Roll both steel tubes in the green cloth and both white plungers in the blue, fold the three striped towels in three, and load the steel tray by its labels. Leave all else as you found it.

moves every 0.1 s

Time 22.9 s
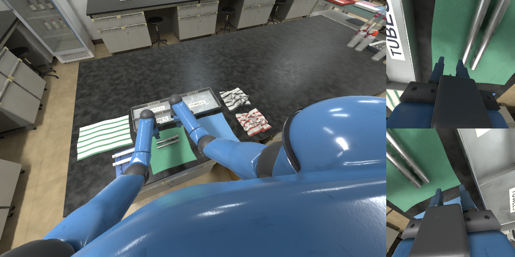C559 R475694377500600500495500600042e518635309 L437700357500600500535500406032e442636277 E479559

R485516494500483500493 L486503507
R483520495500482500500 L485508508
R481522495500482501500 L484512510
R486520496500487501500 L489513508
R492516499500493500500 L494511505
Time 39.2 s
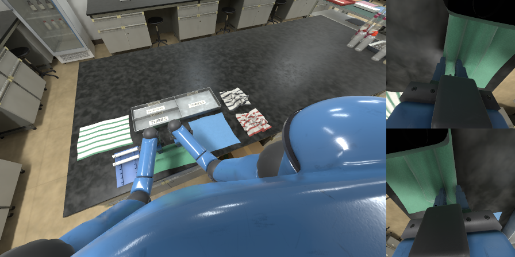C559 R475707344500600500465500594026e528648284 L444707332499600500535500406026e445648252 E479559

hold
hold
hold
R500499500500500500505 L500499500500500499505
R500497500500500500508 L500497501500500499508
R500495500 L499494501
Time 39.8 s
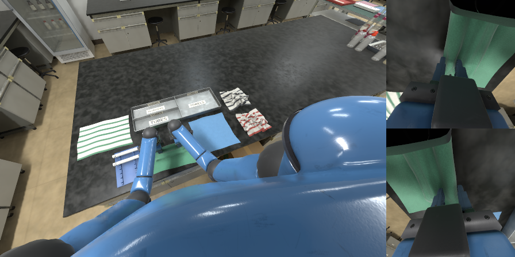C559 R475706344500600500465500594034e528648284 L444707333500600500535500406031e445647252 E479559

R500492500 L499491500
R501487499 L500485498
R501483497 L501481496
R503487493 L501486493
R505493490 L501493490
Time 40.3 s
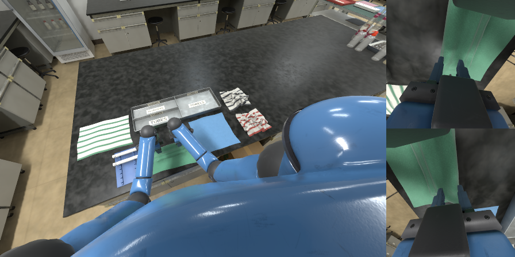C559 R476700342500600500465500594034e529648283 L444700330500600500535500406034e445648251 E479559

R507496487 L502496487
R509497484 L503497484
R510498481 L503498480
R511498479 L503498479
R511498479 L504499479
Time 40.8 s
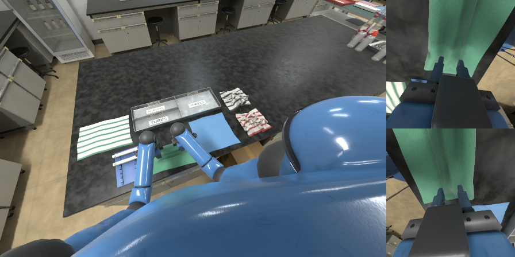C559 R481698332500600500465500594034e535650276 L445698321500600500535500406034e445650242 E479559

R510499480 L504499480
R509501480 L504501481
R509503480 L504503482
R510506480 L504506482
R509508480 L505508482
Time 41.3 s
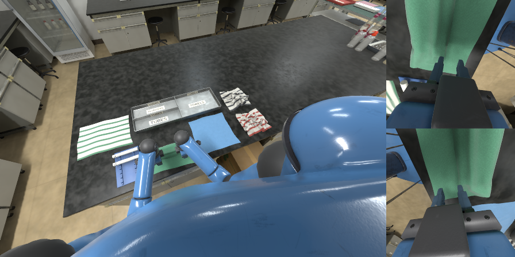C559 R487700321500600500465500594034e543651267 L448700310500600500535500406034e445651232 E479559

R508510481 L505510482
R507511484 L504510485
R505511489 L503510490
R503510493 L502510493
R501510496 L501510496
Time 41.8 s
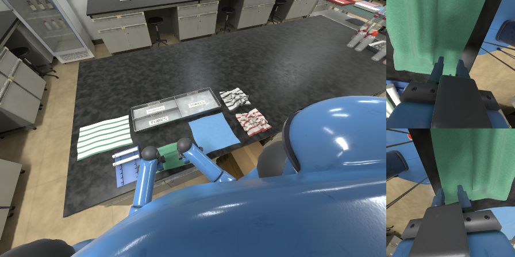C559 R489706315500600500465500594034e549651262 L449706304500600500535500406034e445651225 E479559

R501509498 L500510498
R501508499 L500509499
R500507500 L500507500
R500504500
hold
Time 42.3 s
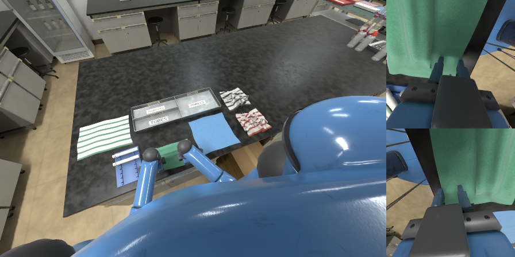C559 R490709314500600500465500594034e549651262 L449709304500600500535500406034e445651224 E479559

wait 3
L500501500
R500501500 L500502500
L500503499
R500501500
R500501500500500500497 L500503499500500500497
L500503500500500500496
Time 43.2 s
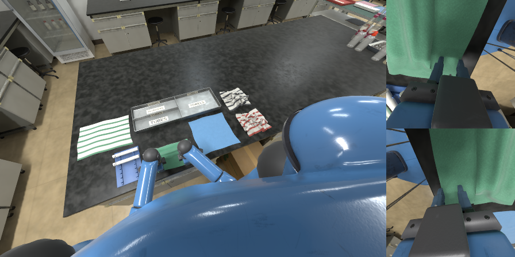C559 R489710315500600500465500594034e549651262 L449710304500600500535500406034e445651224 E479559

L500502500500500500508
R500501500500500500493 L500502500500500500504
L500502500500500500507
R500502501500500500496 L500502501500500500490
R499501502 L499502502
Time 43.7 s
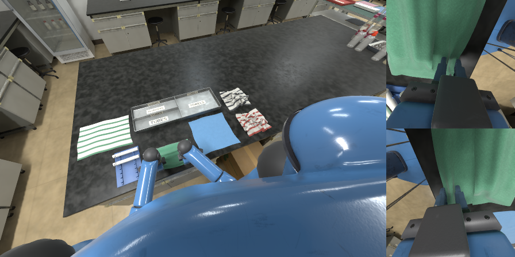C559 R489710315500600500465500594024e549651262 L449710304500600500535500406022e445651225 E479559

R499501503500500500495 L499502502500500500496
R499501503 L499502502
R499501503500500500495 L499503502500500500496
L499502502
R499502502500500500496 L499502502500500500495
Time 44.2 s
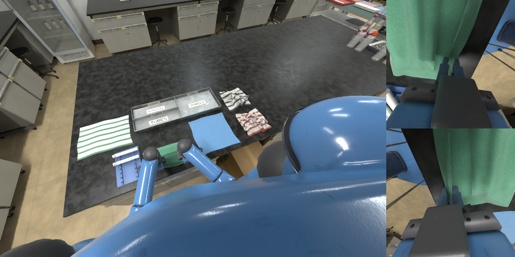C559 R489710316500600500465500594014e548651263 L449710305500600500535500406015e445651226 E479559

R499501503 L498502503
R499501503500500500497 L498502503500500500497
R499502503 L499502503
R499502503 L499503502500500500495
R499501502 L499502502
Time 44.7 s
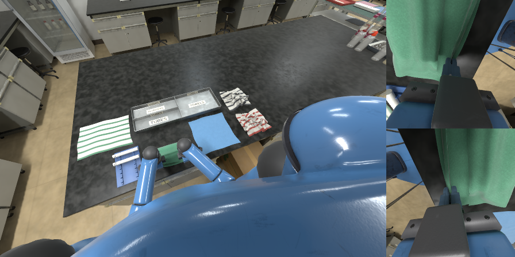C559 R488710317500600500466500594008e547651263 L448710306500600500535500406002e445651227 E479559

R499501502 L499502502
hold
R500502501
hold
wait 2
R500499502 L499499501
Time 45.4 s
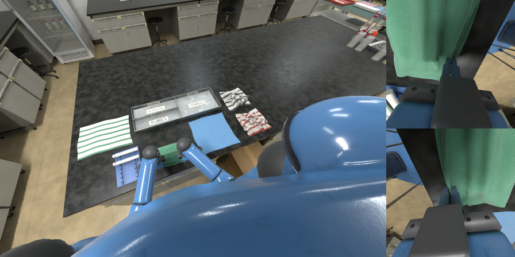C559 R488710318500600500466500594008e547651264 L448710307500600500535500406002e445651227 E479559

R499495503 L498495502
R499491505501499500500 L498491503
R499488505 L499489502500500501500
R499488504 L499489502
R498490504 L499490503
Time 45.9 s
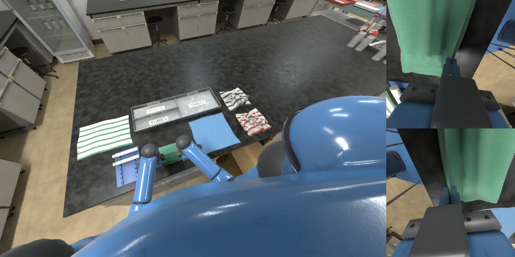C559 R488705319500600501465499594008e546651264 L448705308500600500535500406002e445651228 E479559

R498491504 L499491504
R499491504 L498491504
R499492504 L498492504
R499492503 L498492504
R498492503 L499492503
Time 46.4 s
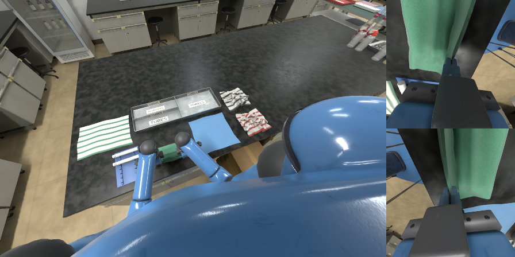C559 R487700321500600500465499594008e544651266 L447700310500600500535500406002e445651231 E479559

R499493503 L499493503
R499494503 L499493503
R499494503 L499493503
R499494502 L499494502
R500494502 L499495501
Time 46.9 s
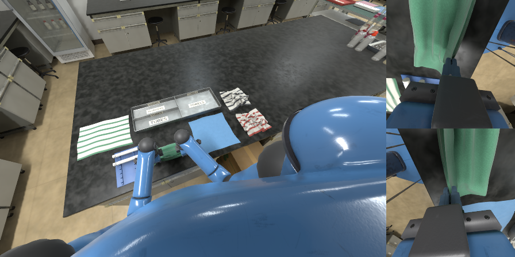C559 R486697323500600501465499594008e543651268 L447697312500600500535500406002e445651233 E479559

R500494502 L499495501
R499494502 L499494502
R499494502 L499494502
R499495502 L499495502
R499495501 L499495502
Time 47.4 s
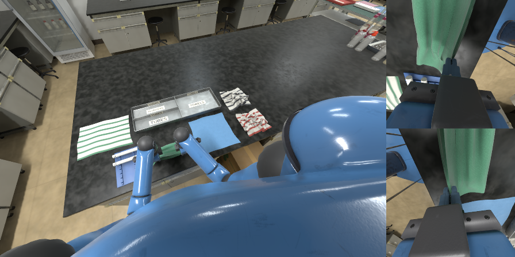C559 R486694324500600501465499594008e542651269 L446694313500600500535500406002e445651234 E479559

R500494501 L499494502
R500494502 L499494501
R500495502 L500494501
R500495501 L500495502
R499495501 L499495502
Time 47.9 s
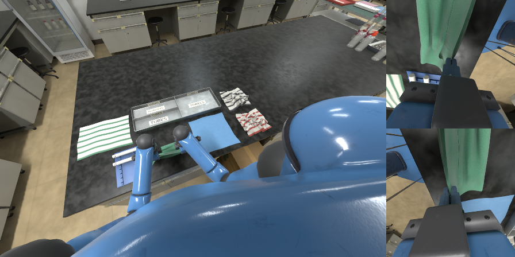C559 R486691325500600500465500594008e541651270 L446691314500600500535500406002e445651236 E479559

R499496502 L499496501
R500497501 L500497500
R500498500 L500498500
R500499500
hold
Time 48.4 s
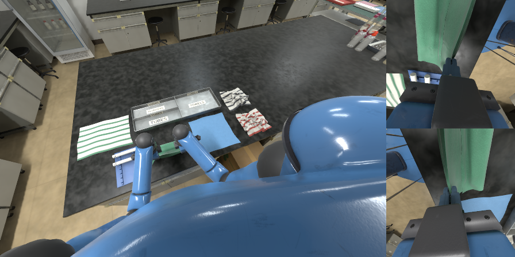C559 R485689325500600501465499594008e540651270 L446690314500600500535500406002e445651237 E479559

hold
hold
hold
R500498500 L500499500
R500497500 L500497500
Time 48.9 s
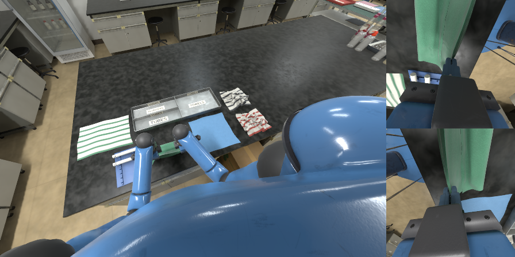C559 R485689326500600501465499594008e540651270 L446689314500600500535500406002e445651237 E479559

R500496500 L500496500
R500496500 L500495500
R500495500 L500495500
R500495500 L500495500
R500495500 L500495500
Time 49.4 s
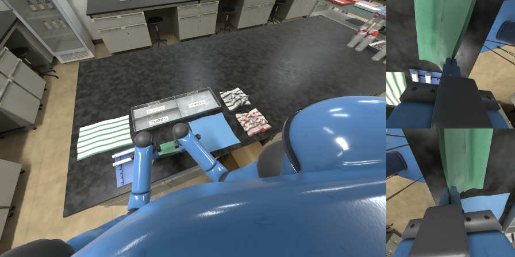C559 R485687326500600501465499594008e540651271 L446687314500600500535500406002e445651237 E479559

R501495500 L500495500
R500495500 L499495500
R500495500 L499495500
R500496500 L500496500
hold
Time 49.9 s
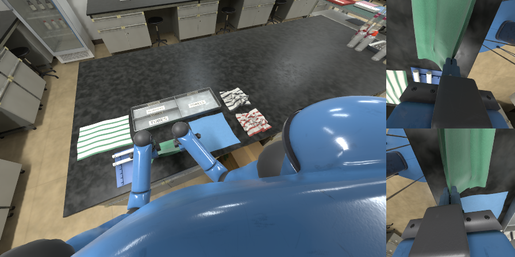C559 R485684326500600501465499594008e539651272 L445684314500600500535500406002e445651238 E479559

R500499500 L500499500
hold
hold
hold
R499498504 L499498502
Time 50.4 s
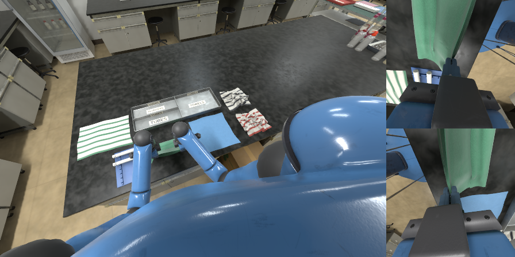C559 R485684326500600501465499594008e539651272 L445684314500600500535500406002e445651238 E479559

R497496508 L498497506
L497497509
R499499502 L497497507
hold
L500500499501500500500
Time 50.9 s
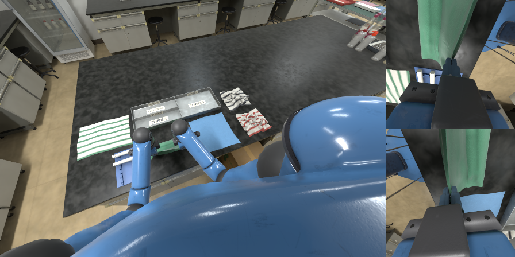C559 R484683328500600500465500594008e537651273 L444683317500600500535500406002e445650241 E479559

hold
hold
hold
hold
R500499501503500502500 L500499501502500501500
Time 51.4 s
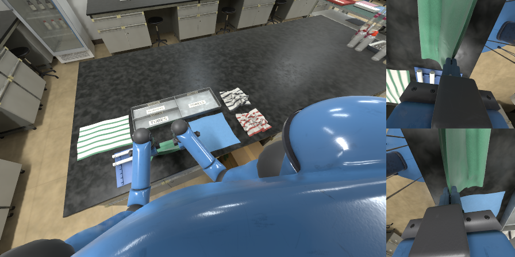C559 R484683328499600501465499594008e537651273 L444683317500600501535501406002e445650241 E479559

R500497502506500503500 L500497501505500502500
R499495503507500502500 L500496501507500503500
R498494504507500502500 L499496502508500503500
R498494504507500503500 L499496502507500503500
R498493506508501503500 L499496502507500503500
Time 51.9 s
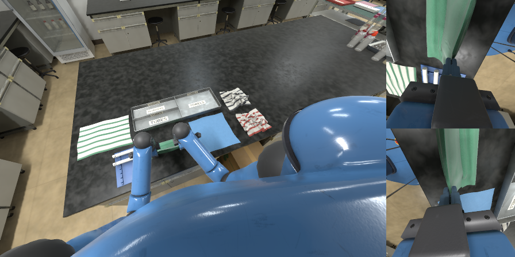C559 R484680330494599514465485593008e540651270 L444681318494599514535515407002e445651236 E479559

R498493507507501503500 L499495502507500502500
R498493507505500502500 L499494503506500502500
R496493511504500501500 L497493508504500502500
R493492517504500501500 L495492514504500502500
R492492522504500502500 L493492520504500501500
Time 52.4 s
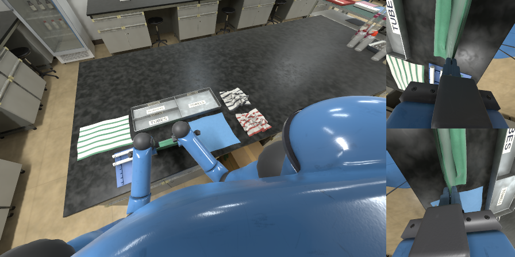C559 R481676337491597524466475591008e539651271 L442678323491597523534525409002e445651235 E479559

R491492524503500501500 L491493524503500501500
R491495523502500501500 L491495524
R492498522 L491497522
R493500521500500500500 L492499520
R492500520499500499500 L493501519499500500500
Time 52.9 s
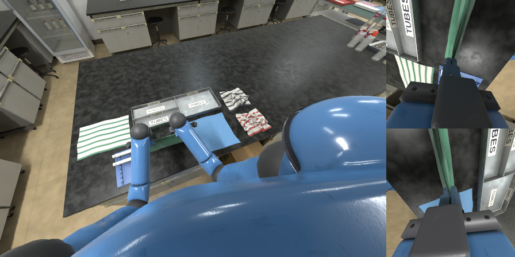C559 R477675349490596525467473590008e533649279 L438676335491596525534526410002e445649245 E479559

R492502519498500499500 L493502519498500499500
R492503520497500499500 L493503519498500499500
R493504520497500499500 L493504518497500499500
R493505518497500499500 L493505517497500499500
R494507517496500499500 L494506517496500499500
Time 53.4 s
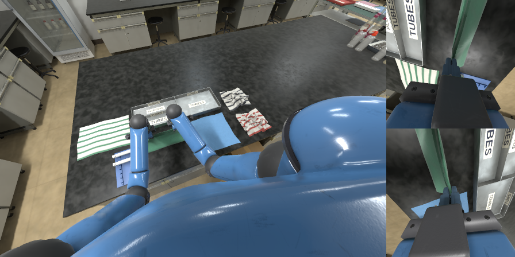C559 R472677360492598520466479592008e526646289 L434679345493598519534520408002e443646257 E479559

R494508517495500498500 L494508516495500498500
R494511517495500498500 L494510516495500498500
R494513516495500498500 L494512515495500498500
R495513514494500498500 L495513514495500498500
R495514513494500498500 L496514512494500498500
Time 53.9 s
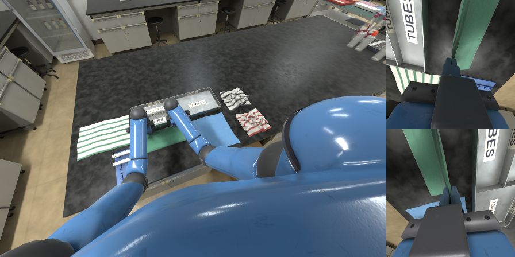C559 R470684368496600509466491593008e520640299 L431685354497600508535509407002e441640269 E479559

R495515512494500498500 L496515511494500498500
R495517512494500498500 L496515511494500497500
R496518510496500498500 L496517509496500498500
R497519508498500499500 L496518508498500499500
R498520506 L498519506
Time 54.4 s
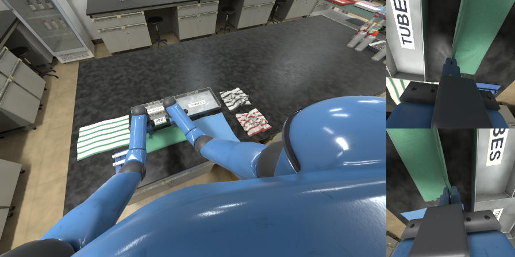C559 R467695374500600500465499594008e514634308 L429695359500600500535500406002e439634279 E479559

R498521505500500500500 L499519505500500500500
R499520503 L499519503
R499517502 L499517502
R500515500 L500514500
R500512499 L501512498
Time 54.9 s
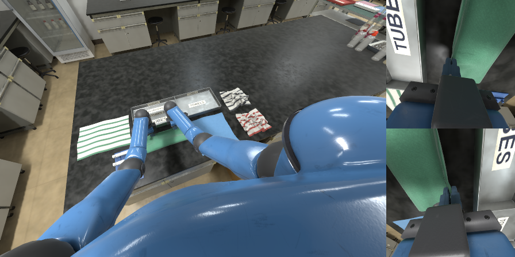C559 R467705375500600500465500594008e513631311 L429704360500600500535500406002e438632282 E479559

R501508498 L501509497
R501506498 L501506498
hold
hold
hold
hold
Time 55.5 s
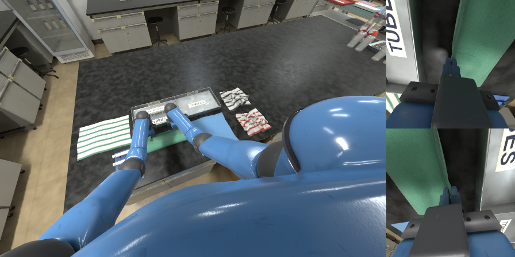C559 R467707375500600501465499594008e513631311 L429707360500600500535500406002e438632282 E479559

L499500501500500500510
R499499501500500500509 L499499502500500500514
R499499503 L499498503
R499499503500500500517 L499499503500500500523
R499498502 L499499503
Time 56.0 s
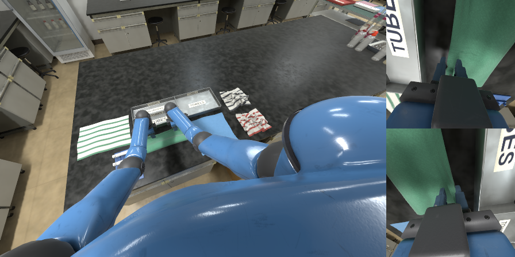C559 R467707376500600500465499594025e512631312 L428707361500600500535500406025e438631283 E479559

R499497502500500500506 L499498503500500500505
R500497501 L499496502
R500496500500500500504 L500495501500500500504
R500493500 L501493500
R500490500500500500503 L501491500500500500504
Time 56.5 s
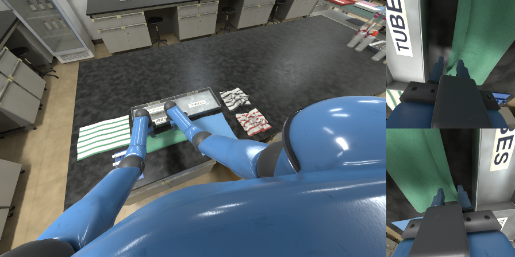C559 R466704377500600501465499594038e512630312 L428704362500600500535500406038e438630284 E479559

R500489499 L501489499
R500489499500500500506 L501488500500500500505
R500489498 L501489499
R500490497500500500507 L502490498500500500508
R501491492 L505491493
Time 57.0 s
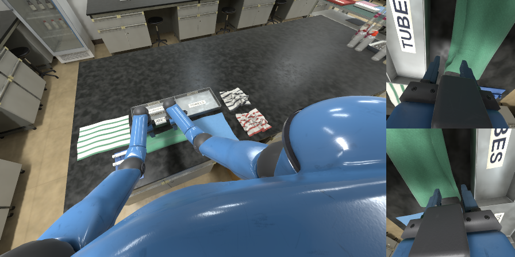C559 R466698375500600501465499594051e513632311 L429698361500600500535500406051e438632282 E479559

R503492486500500500507 L508492488500500500507
R505493481 L510493484
R505494479500500500504 L511494482500500500504
R505497480 L510497483
R504499482500500500503 L509500484499500500503
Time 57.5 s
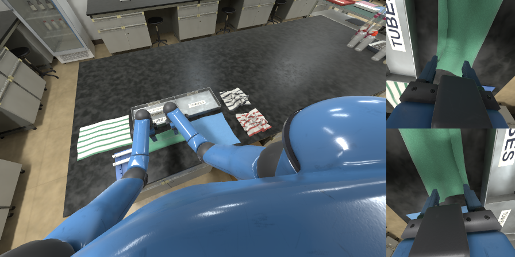C559 R469695366499600501465499594065e517638303 L434695353500600500535500406065e441638274 E479559

R504502483 L509502485
R504504483499500500503 L509503485
R505504483 L509504485
R504504484 L509505486500500500503
R503505487 L507505488
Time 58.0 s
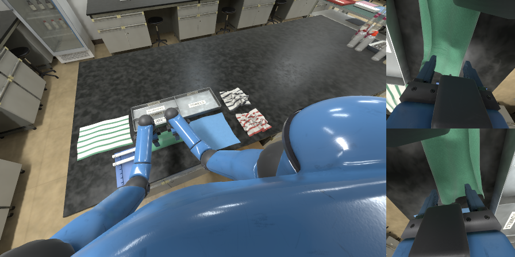C559 R471697356499600500465500594068e521643295 L439697345500600500535500406068e443642266 E479559

R502504490 L505503491
R501502495 L502502496
hold
L500500500
hold
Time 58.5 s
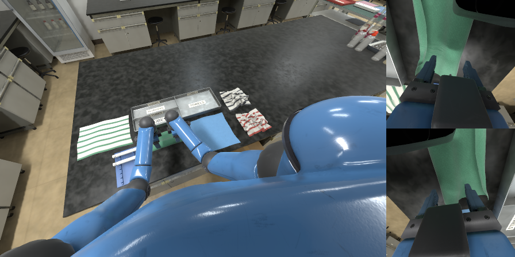C559 R471698354499600500465500594068e523644293 L440698343500600500535500406068e444643263 E479559

hold
R500502500 L500502499
R500505500 L500505499
R500507499 L500508500
R500508499 L501509500
R500509499 L501509499
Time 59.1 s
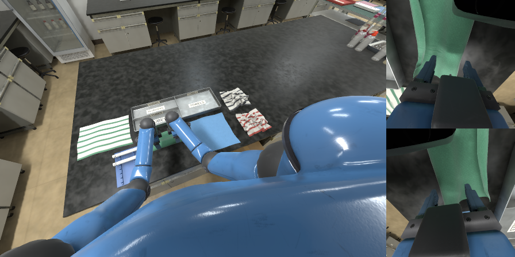C559 R471701354500600500465500594068e523644293 L440701343500600500535500406068e444643263 E479559

R500510499 L501509499
R500510499 L501510499
R500510499 L501510500
R500508499 L501509500
R500508499 L500507500
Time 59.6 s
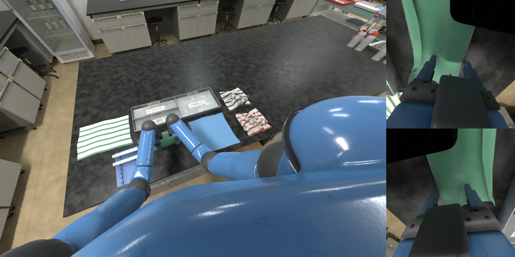C559 R471707354500600500465500594068e523644293 L441707343500600500535500406068e444643263 E479559

R500506499 L500506499
R500504499 L500505499
R500503500
R500501500
hold
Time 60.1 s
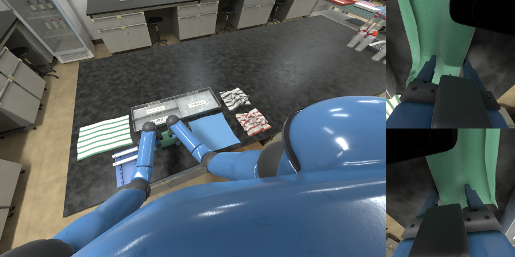C559 R471709354499600500465500594068e523644293 L440709342500600500535500406068e444644263 E479559

hold
R500500500500500500497 L501500500500500500497
hold
R500499500
hold
R500500500500500500497
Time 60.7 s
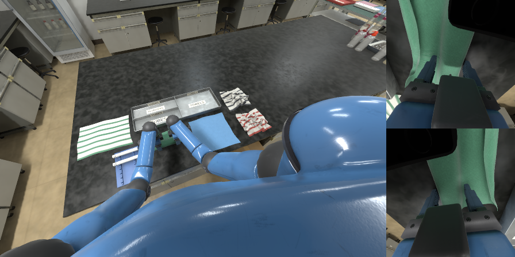C559 R471709354499600500465500594065e523644293 L441709342500600500535500406065e444644263 E479559

L500499500500500500497
R500499500500500500497
L500500500500500500497
R500500500500500500497
L500500499500500500497
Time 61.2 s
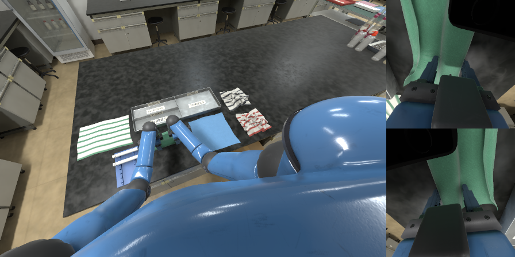C559 R471709354500600500465500594056e523644293 L441709343500600500535500406059e444643263 E479559

R500500500500500500497
L500500500500500500497
R500499499500500500497
L500499500500500500497
R500500500500500500497
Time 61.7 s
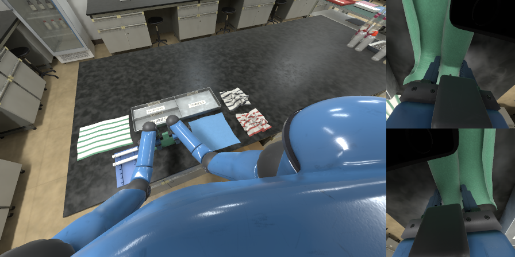C559 R471709354500600500465500594050e523644292 L441709343500600500535500406050e444643263 E479559

L500500499500500500497
R500500500500500500497
L500500500500500500497
hold
hold
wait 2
